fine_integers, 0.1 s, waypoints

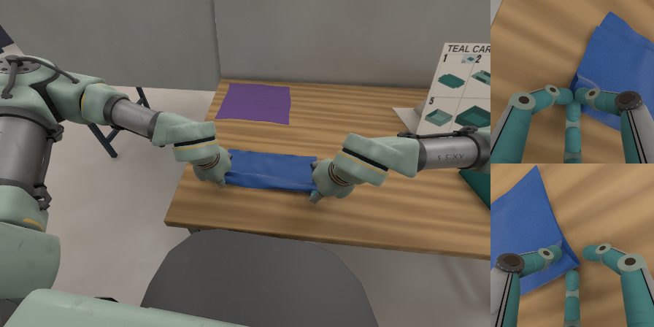R 438 -148 827, 40 0 -92, -79 -50 -35, 31, tips 0 -23 147, 20 11 147, -20 12 147. L 439 139 829, 40 0 -91, 79 -51 35, 2, tips 0 12 142, 8 -3 141, -6 -2 141. Base. Head 9 49. Camera 103 12 1278, 65 10 -75, 15 -99 0
43850,-14803,82731,-25010,14427,-5218,3066,0,-2312,14667,2016,1145,14667,-2050,1188,14689,43887,13884,82871,25126,14294,5313,180,0,1212,14216,807,-322,14132,-552,-205,14064,0,0,0,1493,8492

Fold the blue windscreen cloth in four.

43873,-14816,83686,-25104,14460,-5139,3105,0,-2323,14705,2063,1199,14684,-2042,1172,14693,43784,13919,83710,25360,14410,4915,2948,0,2306,14614,2041,-1152,14587,-1991,-1140,14647,5,-26,-5,1522,8499
